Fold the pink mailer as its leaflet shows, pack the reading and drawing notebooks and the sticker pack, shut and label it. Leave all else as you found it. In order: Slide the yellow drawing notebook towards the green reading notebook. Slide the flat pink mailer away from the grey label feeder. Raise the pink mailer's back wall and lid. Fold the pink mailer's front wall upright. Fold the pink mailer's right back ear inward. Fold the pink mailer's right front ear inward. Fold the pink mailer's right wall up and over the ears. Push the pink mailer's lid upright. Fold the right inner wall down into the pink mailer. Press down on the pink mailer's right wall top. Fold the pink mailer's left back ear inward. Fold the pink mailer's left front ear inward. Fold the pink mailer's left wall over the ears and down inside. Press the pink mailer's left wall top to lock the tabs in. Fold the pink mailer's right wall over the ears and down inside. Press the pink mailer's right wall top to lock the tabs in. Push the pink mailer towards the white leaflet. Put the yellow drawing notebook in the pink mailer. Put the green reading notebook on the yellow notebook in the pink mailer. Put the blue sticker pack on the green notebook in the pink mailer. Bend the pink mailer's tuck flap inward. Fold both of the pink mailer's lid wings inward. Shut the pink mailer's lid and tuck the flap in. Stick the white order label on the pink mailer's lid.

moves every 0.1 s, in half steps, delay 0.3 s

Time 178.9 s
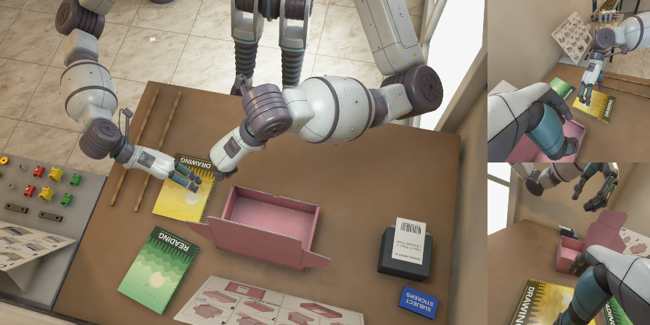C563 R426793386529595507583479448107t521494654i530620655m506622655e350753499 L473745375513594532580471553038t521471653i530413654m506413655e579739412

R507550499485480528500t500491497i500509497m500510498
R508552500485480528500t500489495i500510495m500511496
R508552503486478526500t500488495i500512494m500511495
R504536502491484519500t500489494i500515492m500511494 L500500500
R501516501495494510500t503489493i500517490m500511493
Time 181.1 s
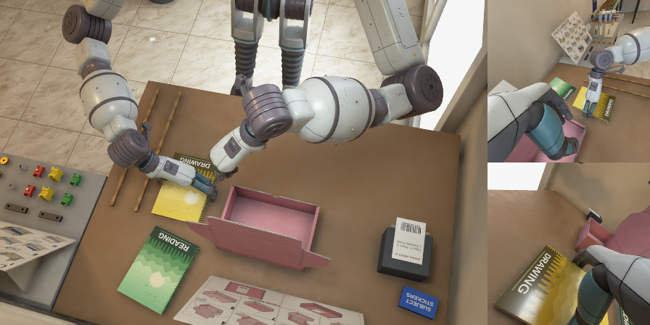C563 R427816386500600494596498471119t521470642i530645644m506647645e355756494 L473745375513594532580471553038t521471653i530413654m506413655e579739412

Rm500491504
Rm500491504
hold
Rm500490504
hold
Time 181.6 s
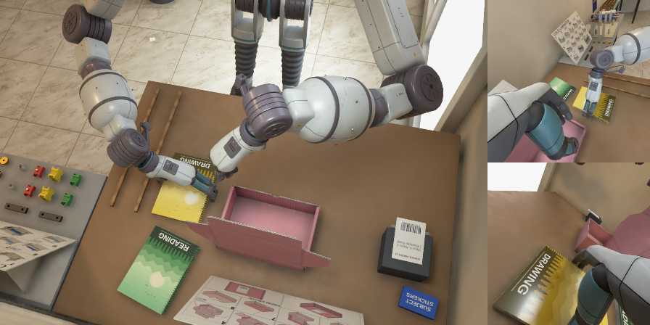C563 R427815386501600494596497471119t521469642i530646643m505646647e355756495 L473746376513594532580471553038t521471653i530413654m506413655e579739412

Rm500490504
Rm500489504
hold
Rm500489504
Ri500499500m501494501
Rt500507503i500495502m501491501
Rt500513506i499491504m501489502
Rt501517506i499489504m500487503
R499508501t501515506m500487504
Rm500486504
Ri500491504
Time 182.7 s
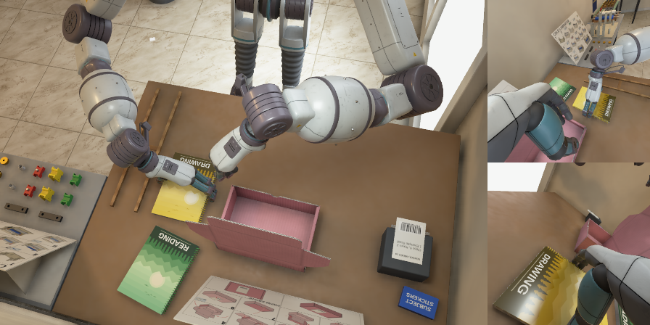C563 R427815386502600494596497471119t521472643i530643645m506644648e355756495 L473745376513594532580471553038t521471653i530413654m506413655e579739412

Rt500514505
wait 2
R499506501
R499502501t499513505
R500498500
R500494500
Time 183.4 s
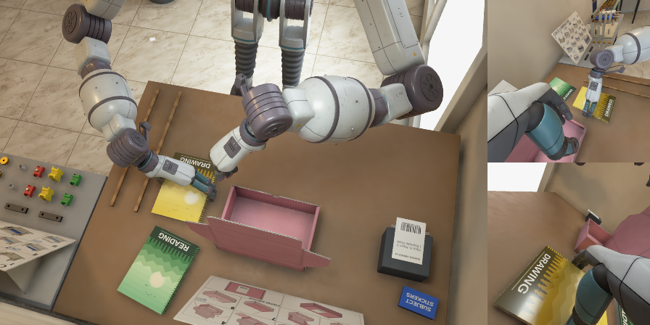C563 R427815386501600494596497471119t522474644i530643645m505644648e355756495 L473745376513594532580471553038t521471653i530413654m506413655e579739412

R500488500
R500484500
R500480500t498513504
R501480501
hold
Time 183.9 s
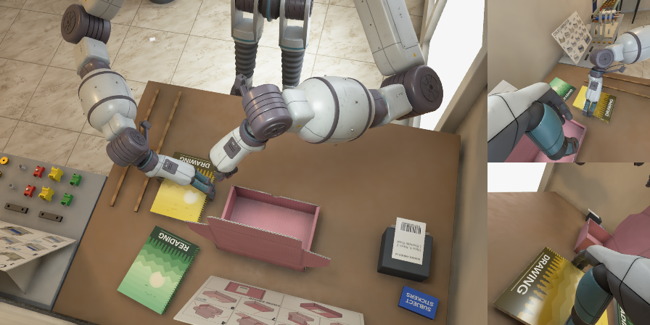C563 R427813386500600495596498471119t522473644i530642646m505643649e354755494 L473745375513594532580471553038t521471653i530413654m506413655e579739412

R500496500
hold
hold
R500490500500508500500
R500484500500518500500t497512504i501492503
R501480501500524500500
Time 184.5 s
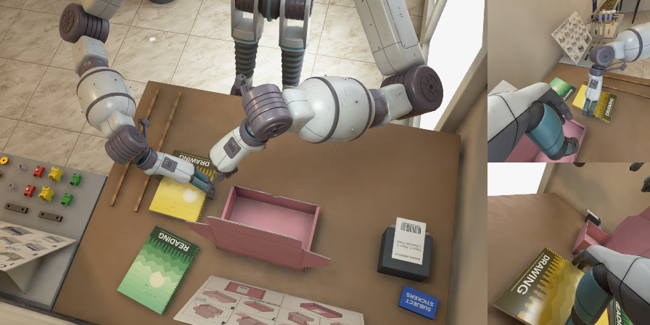C563 R427811386500600495596499471119t522474644i530642646m505643649e353754494 L473745375513594532580471553038t521471653i530413654m506413655e579739412

R500482503500522500500
R500488500500514500500
R500496500
hold
hold
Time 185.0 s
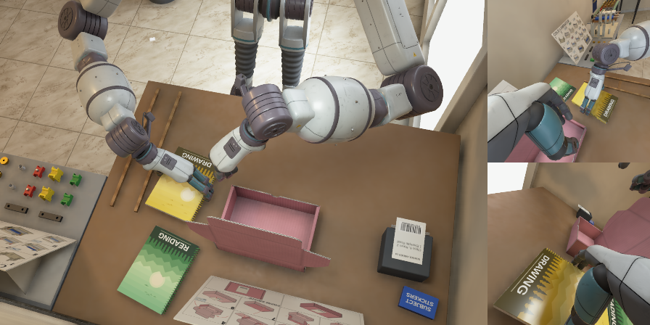C563 R427807386499600495590499457119t521474644i530642646m506643649e352754497 L473745375513594532580472553038t521471653i530413654m506413655e579739412

hold
hold
Rt501512504i499493503m500492502
R500504503t502508503
Rt502488496i499509497m500505500
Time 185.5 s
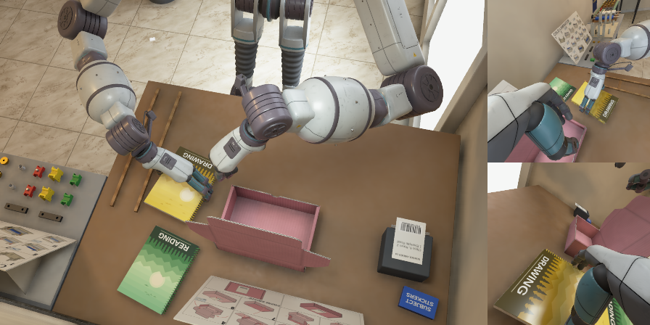C563 R427806386499600495589499455119t520479646i531637647m506636651e352754497 L473745375513594532580471553038t521471653i530413654m506413655e579739412

R500502500t501489498i500507499m500502502
Rt500494500i500503500m500500502
Rt500501502i500497503m500496502
Rt500505503i500495503m500495501
Rt500506503i500495503m500496500
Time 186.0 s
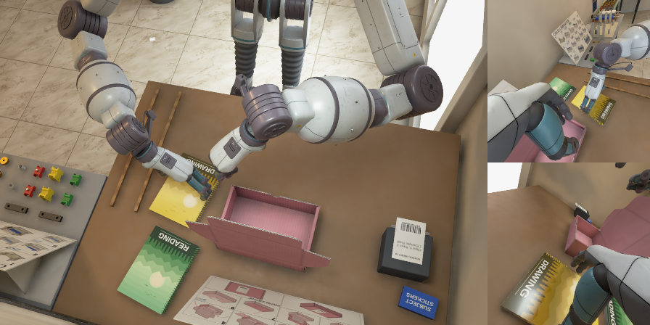C563 R427807386499600495589499455119t522480647i530639648m506633653e352754497 L473745375513594532580471553038t521471653i530413654m506413655e579739412

Rt500506503i500493504m500495500
Rt500507502i500494503m500495500
Rt500505502i500494502m500495500
Ri500495501m500495500
Rt500505501i500496501m500495500
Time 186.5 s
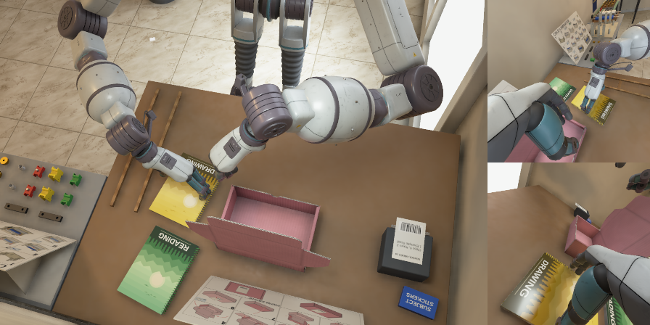C563 R427807386499600495589499455119t521485651i530633652m506626654e352754497 L473745375513594532580471553038t521471653i530413654m506413655e579739412

Rt500506500i500495500m500495500
Rt500505500i500495500m500495500
Rt500504500i500496500m500495500
Rt500505500i500496500m500495500
Rt500505500i500495500m500495500
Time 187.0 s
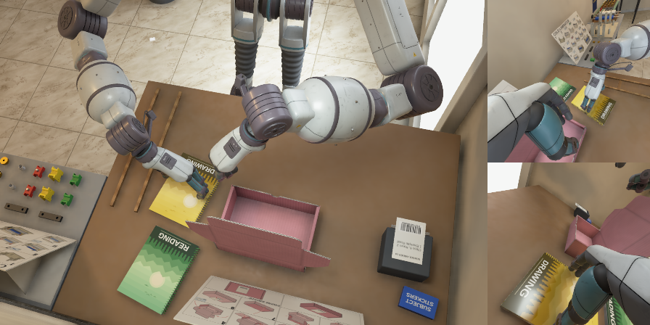C563 R427807386499600495589499455107t522494653i530624655m506618654e352754497 L473745375513594532580471553038t521471653i530413654m506413655e579739412

Rt500505500m500495500
Rt500505500i500496500m500495500
Rt500505500i500496500m500495500
Rt500505500i500496500m500495500
Rt500505500i500496500m500495500
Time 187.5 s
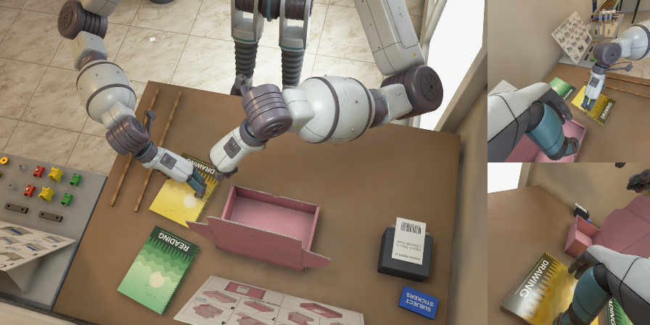C563 R427807386499600495589499455092t522501653i529616655m506611654e352754497 L473745375513594532580471553038t521471653i530413654m506413655e579739412

Rt500504500i500496500m500495500
Rt500504500i500495500m500495500
Rt500504500i500496500m500495500
Rt500504500i501495500m500495500
Rt500504500i501495500m500495500
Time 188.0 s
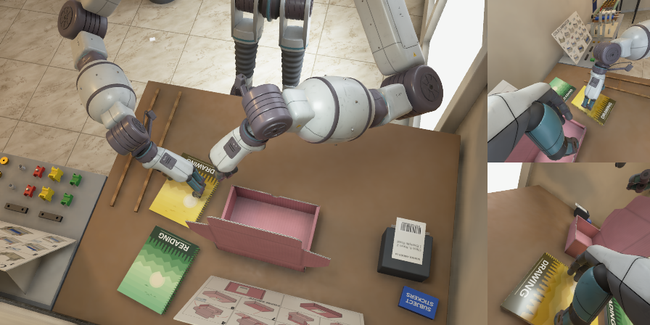C563 R427807386499600495589499455078t522508653i529610655m506603654e352754497 L473745375513594532580471553038t521471653i530413654m506413655e579739412

Rt500504500i500495500m500495500
Rt500504500i500495500m500495500
Rt500504500i500495500m500495500
Rt500504500i500495500m500495500
Rt500504500i500495500m500495500
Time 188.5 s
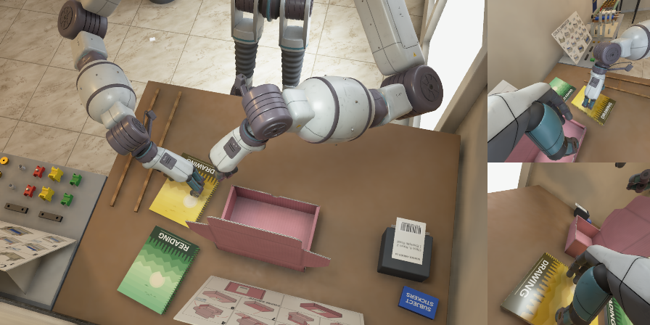C563 R427807386499600495589499455065t522514653i530602655m506595654e352754497 L473745375513594532580471553038t521471653i530413654m506413655e579739412

Rt500504500i500495500m500495500
Rt500505500i500495500m500495500
Rt500505500i500495500m500495500
Rt500505500i500495500m500495500
Rt500505500i500495500m500495500
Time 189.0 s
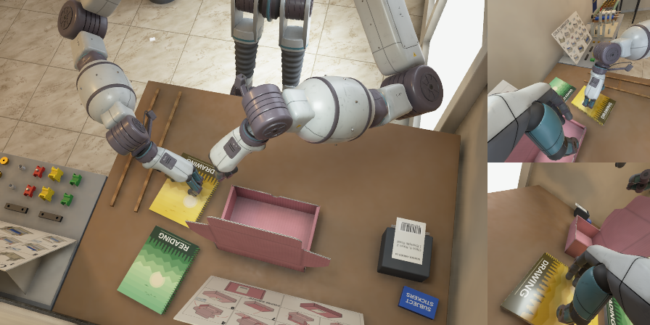C563 R427807386499600495589499455051t522519653i530595655m506587654e352754497 L473745375513594532580471553038t521471653i530413654m506413655e579739412

Rt500505500i500495500m500495500
Rt500499500i500503500m500511500
Rt499494500i500508500m500516500
Rt499490500i500512500m500513500
Rt500489500i500512500m500513500
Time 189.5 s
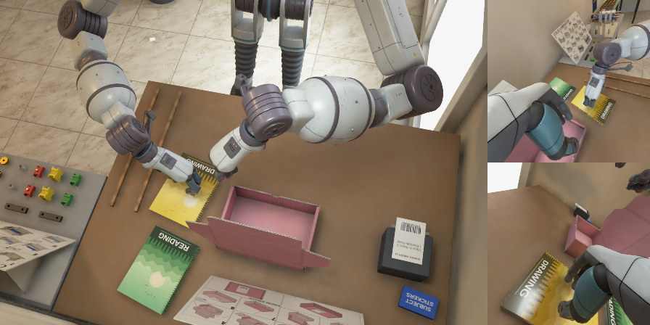C563 R427807386499600495589499455036t522526653i530587655m506580654e352754497 L473745375513594532580471553038t521471653i530413654m506413655e579739412

Rt500489500i500511500m500512500
Rt500488500i500511500m500514500
Rt500488500i500511500m500512500
Rt500488500i500511500m500512500
Rt500489500i500511500m500511500
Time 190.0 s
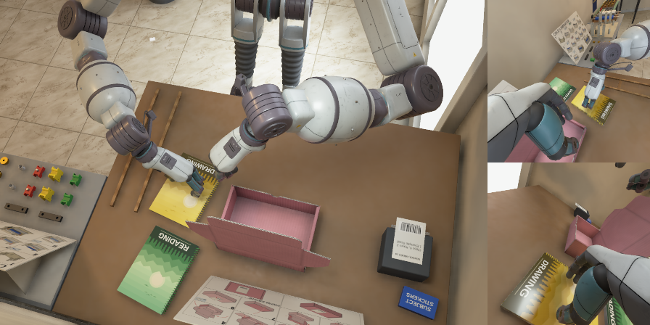C563 R427807386499600495589499455066t521515653i530602655m506601655e352754497 L473745375513594532580471553038t521471653i530413654m506413655e579739412

Rt501491500i500508500m500511500
Rt501492500i500511500m500511500
Rt501492499i500507500m500511500
Rt500488497i500511497m500511498
Rt500487495i500509496m500511496
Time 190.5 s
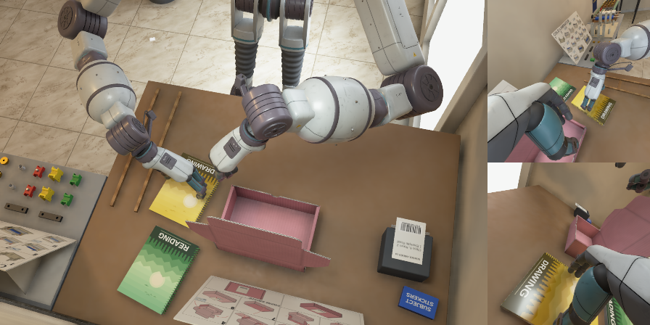C563 R427807386499600495589499455102t521497653i530619655m506619655e352754497 L473745375513594532580471553038t521471653i530413654m506413655e579739412

Rt500487494i500512494m500509495
Rt500489494i500515492m500508494
Rt499489493i500516490m500507494
Rt497488492i500516488m500513490
Rt499488490i500513488m500509493
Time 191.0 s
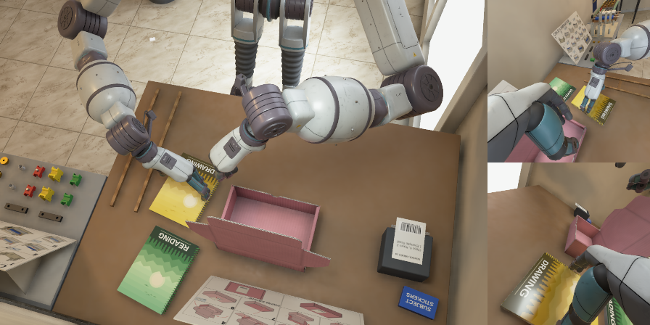C563 R427807386499600495589499455119t522480649i530630653m506636651e352754497 L473745375513594532580471553038t521471653i530413654m506413655e579739412

Rt501489491i500512489m500512491
Rt502491492i500511489m500508493
Rm500508493
Rt500496496m500506495
hold
